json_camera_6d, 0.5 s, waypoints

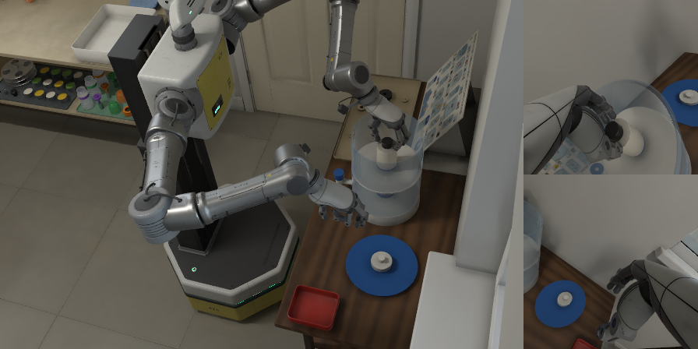R 201 109 1554, 13 63 76, 94 16 -30, 67, tips 12 9 134, 26 92 136, 7 93 136, -11 43 71. L 363 -96 1781, 14 62 77, -88 -29 39, 44, tips 14 -21 134, 26 -81 136, 7 -81 136, -11 -43 71. Base. Camera 2382, -13 -63 -76
{"right": {"position": [0.201, 0.109, 1.554], "rotation": [0.311, -0.757, 0.574, 0.941, 0.161, -0.298], "gripper": 0.067, "thumb": [0.012, 0.009, 0.134], "index": [0.026, 0.092, 0.136], "middle": [0.007, 0.093, 0.136], "ring": [-0.011, 0.043, 0.071]}, "left": {"position": [0.363, -0.096, 1.781], "rotation": [-0.463, 0.730, -0.503, -0.876, -0.289, 0.387], "gripper": 0.044, "thumb": [0.014, -0.021, 0.134], "index": [0.026, -0.081, 0.136], "middle": [0.007, -0.081, 0.136], "ring": [-0.011, -0.043, 0.071]}, "base": [0.000, 0.000, 0.000]}

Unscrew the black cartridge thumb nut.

{"right": {"position": [0.201, 0.109, 1.554], "rotation": [0.311, -0.757, 0.575, 0.941, 0.161, -0.298], "gripper": 0.068, "thumb": [0.012, 0.009, 0.134], "index": [0.026, 0.092, 0.136], "middle": [0.007, 0.093, 0.136], "ring": [-0.011, 0.044, 0.071]}, "left": {"position": [0.364, -0.097, 1.781], "rotation": [-0.971, 0.237, -0.024, -0.197, -0.740, 0.643], "gripper": 0.044, "thumb": [0.013, -0.021, 0.134], "index": [0.026, -0.081, 0.136], "middle": [0.007, -0.081, 0.136], "ring": [-0.011, -0.044, 0.070]}, "base": [0.000, 0.000, 0.001]}
